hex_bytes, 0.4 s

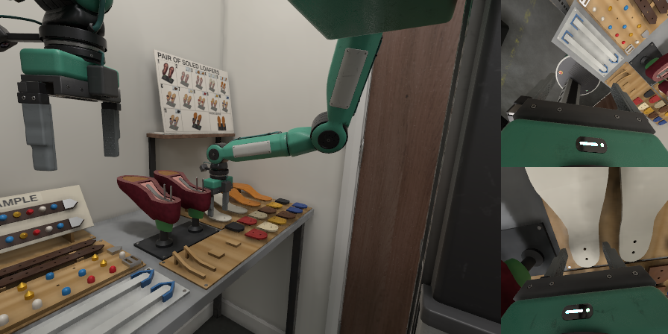R -104 318 855, 0 100 0, 54 0 84, 70. L -227 52 336, 0 100 0, 7 0 100, 110. Base. Camera 353, 1 18 98, 100 -5 0

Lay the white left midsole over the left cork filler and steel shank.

8017F889B8008008005DF800800800800800800000800800800
